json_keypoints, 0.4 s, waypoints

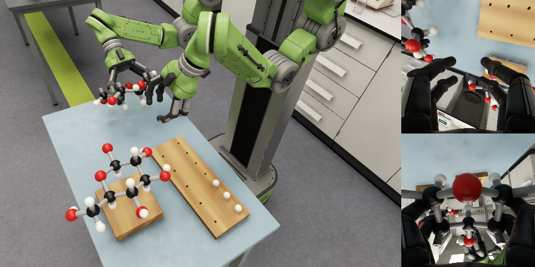R 466 -86 126, 2 83 -55, -99 7 8, 92, tips 16 -58 146, 18 50 145, -18 51 145, -18 -51 145. L 490 100 217, 30 -34 -89, 1 94 -35, 38, tips 19 27 147, 18 -27 147, -18 -26 147, -18 26 146. Base. Camera 781 573 716, -47 -50 -73, -78 62 8
{"right": {"points": [463.7, -186.2, 192.3, 521.6, -90.4, 121.5, 410.1, -82.3, 130.0], "thumb": [16.5, -57.8, 145.6], "index": [18.4, 50.2, 145.3], "middle": [-18.4, 51.0, 145.2], "ring": [-18.4, -51.0, 145.3]}, "left": {"points": [454.2, 140.7, 324.0, 490.4, 127.5, 206.7, 489.7, 72.8, 227.2], "thumb": [19.0, 27.1, 146.8], "index": [18.4, -27.3, 146.7], "middle": [-18.4, -25.8, 146.7], "ring": [-18.4, 26.1, 146.3]}, "base": [0.0, 0.0, 0.000]}

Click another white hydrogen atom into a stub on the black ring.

{"right": {"points": [463.7, -186.1, 192.8, 514.2, -89.9, 122.4, 417.5, -82.9, 129.7], "thumb": [18.2, -22.3, 144.5], "index": [18.4, 2.7, 137.8], "middle": [-18.4, 2.3, 137.3], "ring": [-17.4, -2.3, 137.9]}, "left": {"points": [453.9, 232.7, 294.7, 494.9, 232.1, 178.1, 468.3, 179.5, 184.1], "thumb": [19.0, 27.8, 146.1], "index": [18.4, -28.0, 147.0], "middle": [-18.4, -27.5, 146.9], "ring": [-18.4, 27.0, 146.5]}}
